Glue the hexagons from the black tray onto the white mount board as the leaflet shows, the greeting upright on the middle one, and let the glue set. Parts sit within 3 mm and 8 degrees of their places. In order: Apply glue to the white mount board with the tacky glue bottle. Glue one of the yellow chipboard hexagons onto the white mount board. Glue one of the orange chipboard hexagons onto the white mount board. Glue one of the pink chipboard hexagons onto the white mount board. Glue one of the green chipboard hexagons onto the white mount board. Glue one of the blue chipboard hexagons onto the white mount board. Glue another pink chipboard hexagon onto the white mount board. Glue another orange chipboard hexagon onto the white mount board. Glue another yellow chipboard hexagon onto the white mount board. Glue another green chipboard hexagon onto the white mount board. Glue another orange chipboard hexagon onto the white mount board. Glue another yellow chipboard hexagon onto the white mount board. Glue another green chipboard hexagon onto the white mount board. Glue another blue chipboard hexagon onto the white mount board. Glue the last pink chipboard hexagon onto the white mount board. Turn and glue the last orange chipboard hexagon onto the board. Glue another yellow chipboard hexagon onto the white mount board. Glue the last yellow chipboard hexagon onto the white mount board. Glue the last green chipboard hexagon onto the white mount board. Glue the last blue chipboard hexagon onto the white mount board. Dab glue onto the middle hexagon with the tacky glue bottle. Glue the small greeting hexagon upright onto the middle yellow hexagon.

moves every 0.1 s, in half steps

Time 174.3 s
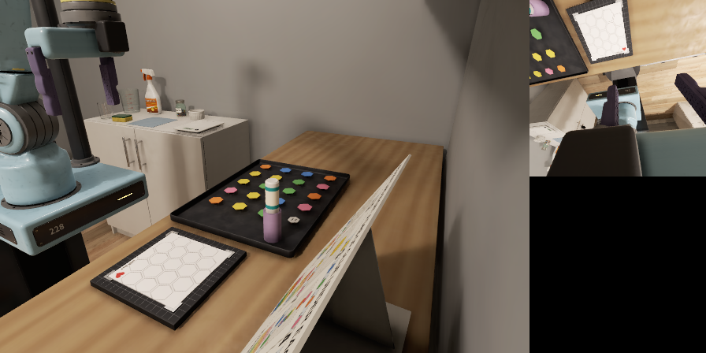C523 R443520362499600500452499412072e386442414

hold
B500505500
B500518500
B500533500
B500545500
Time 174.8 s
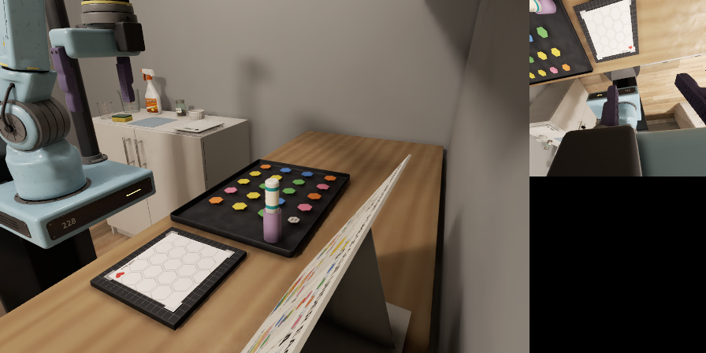C523 R448520370499600500452499412072e389442420

B500547500
B500542500
B500529500
hold
hold
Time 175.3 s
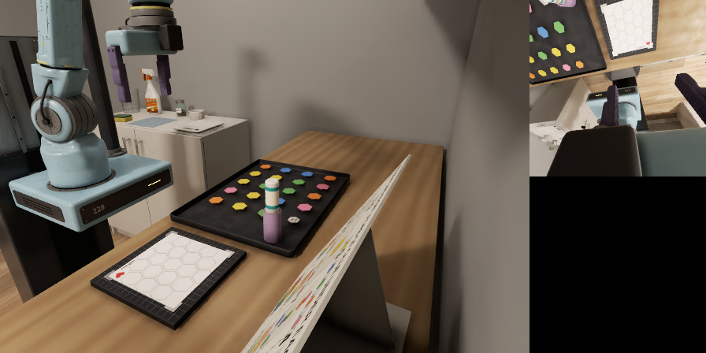C523 R455520385499600499452499412072e398442436

hold
hold
hold
hold
R522500507500504500472
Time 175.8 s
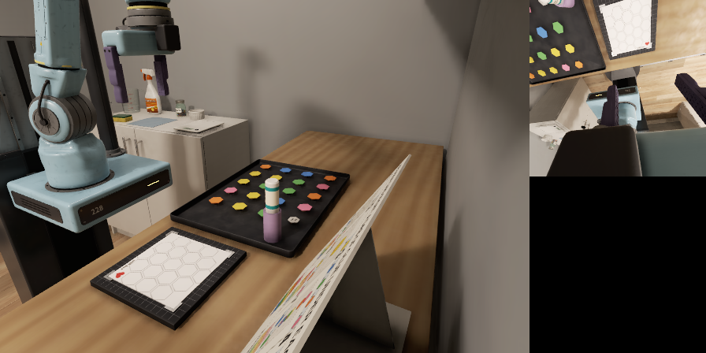C523 R455520384499600500452499412072e398442436

R547502516500510500500
R572510525500516500500
R583514528500518500500
R591520531500520500500
R590528529502520499500
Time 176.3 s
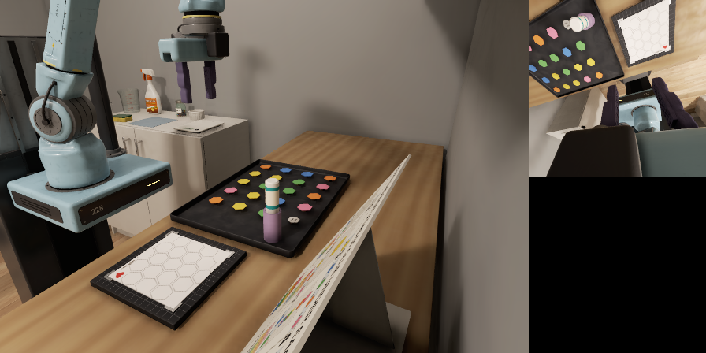C523 R474523390499600500440499420044e412446437

R586536529502520499500
R582542527500520500500
R579552526499520498500
R574560524499520498500
R566570522499520498500
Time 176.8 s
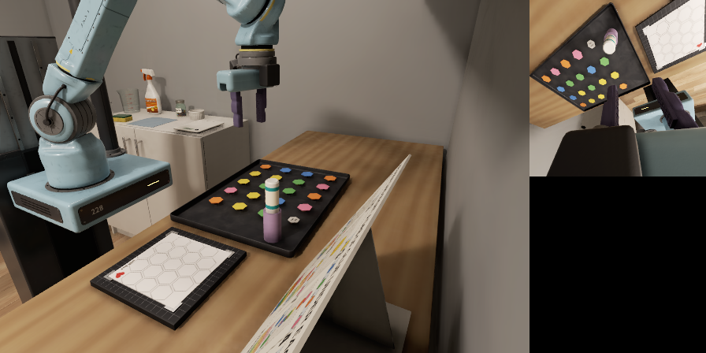C523 R497538398499600500425499434044e431457439

R556576520500520500500
R542578514502520499500
R530576509501518497500e546540510
R515562503499514498500
R506544503500508500500
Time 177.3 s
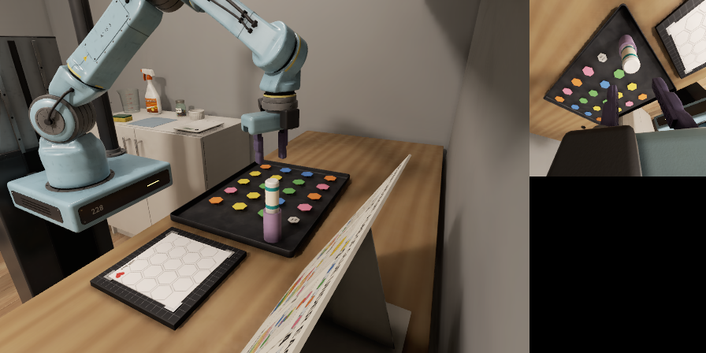C523 R506557401500600500415500447044e444468441

R500522500500504500500
R499508498
hold
hold
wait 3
R496510493
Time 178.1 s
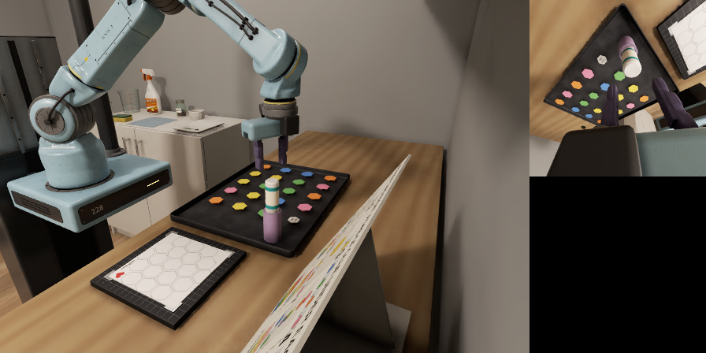C523 R506559401500600500415500448044e446469441

R495520487
R497526490
R499528498
R500542500
R500558500
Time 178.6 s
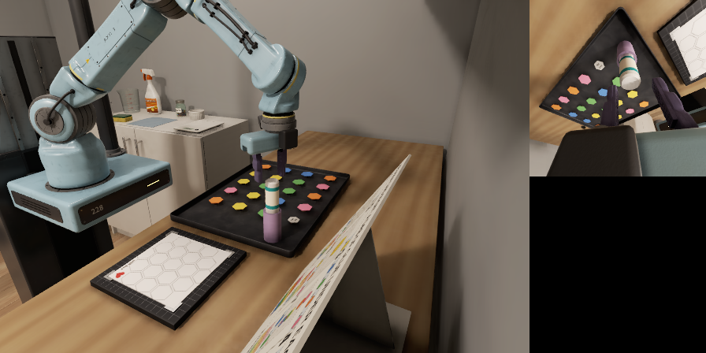C523 R505566399500600500415500448044e448472439

R500560500
R500550500
R498530496
R496512497
R496504497
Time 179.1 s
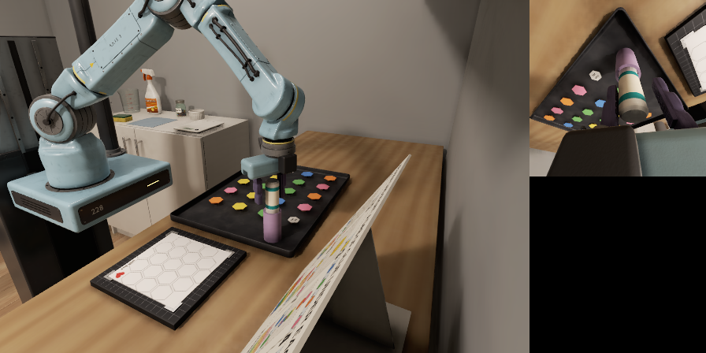C523 R505577399500600500415500448044e452477438

hold
R500500500
hold
hold
hold
R500500500500500500482
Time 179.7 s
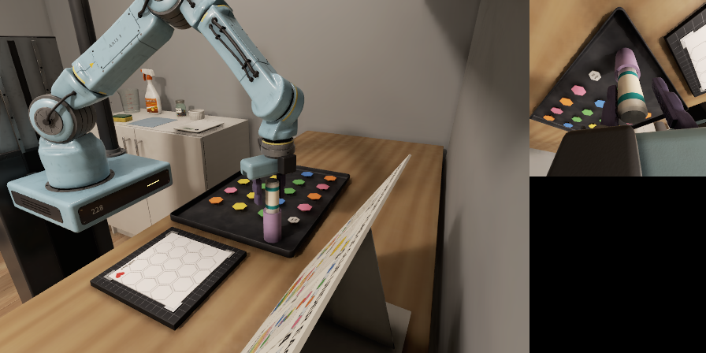C523 R505577399500600500415500448044e452477438

hold
hold
hold
hold
hold
R500500500500500500497
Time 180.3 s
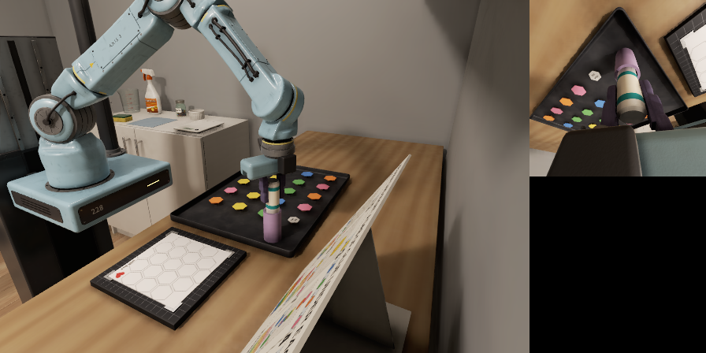C523 R505577399500600500415500448028e452477438

hold
hold
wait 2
R500488500
R500474500
R498454501
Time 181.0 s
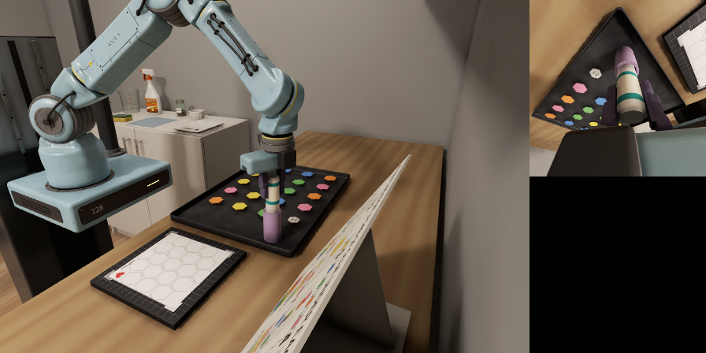C523 R505574399500600500415500448028e451476438

R500438500
R500430500
R497432499
R486444499
R471458497
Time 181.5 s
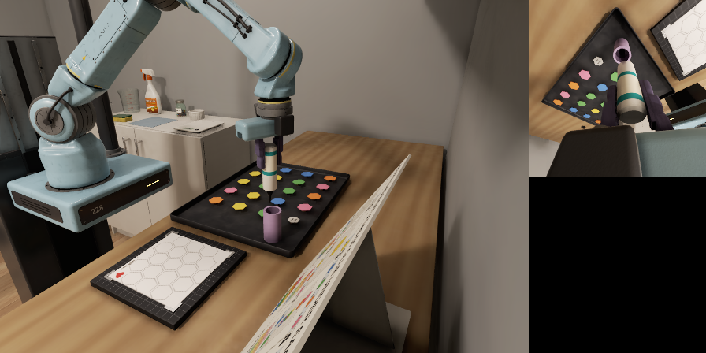C523 R502557398500600500415500448028e444468439

R444470493
R419480489
R405492487e445456502
R405504487e451462501
R408516490e454468495
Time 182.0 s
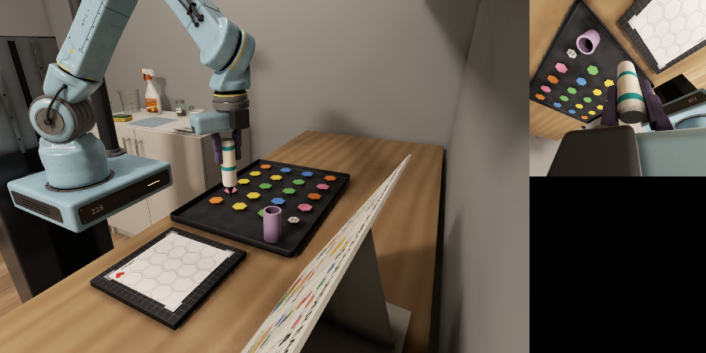C523 R483554396500600500415500448028e431457440

R407522486e458474489
R410532489e467482486
R415542489e477488483
R431550489e494498480
R445556491500502500500
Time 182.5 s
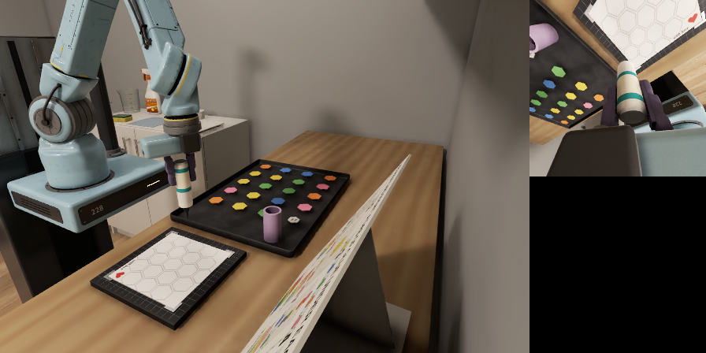C523 R460564393500600500415500448028e423453435

R466552495
R484540499
R496522500
hold
R500500500
hold
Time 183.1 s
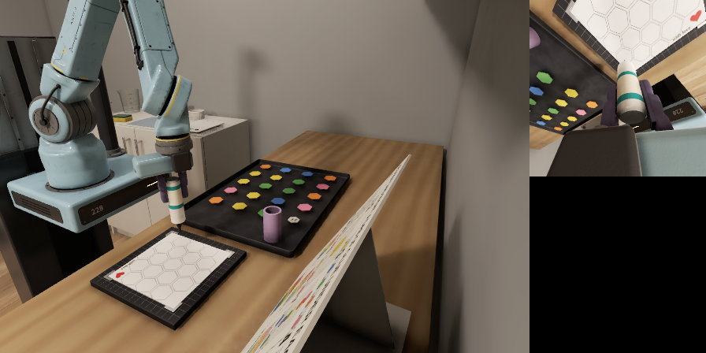C523 R455573392500600500414500448028e427455431

hold
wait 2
R498512501
R497524504
R497524504
R498516501
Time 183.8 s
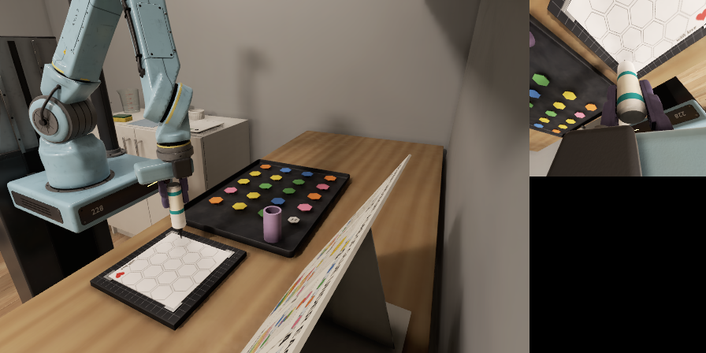C523 R455576393500600500414500448028e429457429

R500508500
R502502499
R505492497
R512484493
R532488483
